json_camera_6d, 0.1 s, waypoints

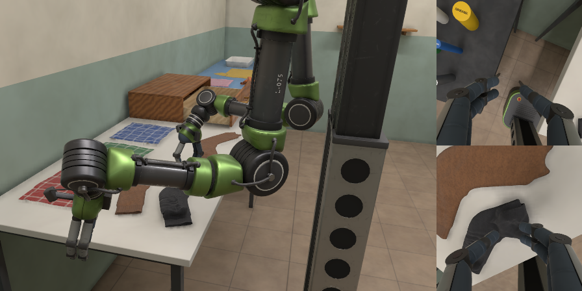R -112 68 1322, -12 95 29, 72 -11 68, 33, tips 0 -26 146, 12 25 147, -12 25 147. L -285 211 778, -24 91 35, -3 -37 93, 34, tips 0 26 145, 12 -25 147, -12 -25 147. Base. Camera 642, 3 -93 -37
{"right": {"position": [-0.112, 0.068, 1.322], "rotation": [-0.678, -0.294, 0.673, 0.724, -0.112, 0.680], "gripper": 0.033, "thumb": [0.000, -0.026, 0.146], "index": [0.012, 0.025, 0.147], "middle": [-0.012, 0.025, 0.147]}, "left": {"position": [-0.285, 0.211, 0.778], "rotation": [-0.971, -0.211, -0.115, -0.029, -0.369, 0.929], "gripper": 0.034, "thumb": [0.000, 0.026, 0.145], "index": [0.012, -0.025, 0.147], "middle": [-0.012, -0.025, 0.147]}, "base": [0.000, 0.000, 0.000]}

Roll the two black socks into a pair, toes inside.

{"right": {"position": [-0.113, 0.068, 1.322], "rotation": [-0.678, -0.293, 0.674, 0.724, -0.111, 0.680], "gripper": 0.033, "thumb": [0.000, -0.026, 0.146], "index": [0.012, 0.025, 0.147], "middle": [-0.012, 0.025, 0.147]}, "left": {"position": [-0.285, 0.211, 0.777], "rotation": [-0.970, -0.215, -0.116, -0.029, -0.371, 0.928], "gripper": 0.034, "thumb": [0.000, 0.026, 0.145], "index": [0.012, -0.025, 0.147], "middle": [-0.012, -0.025, 0.147]}, "base": [0.000, 0.000, 0.000]}
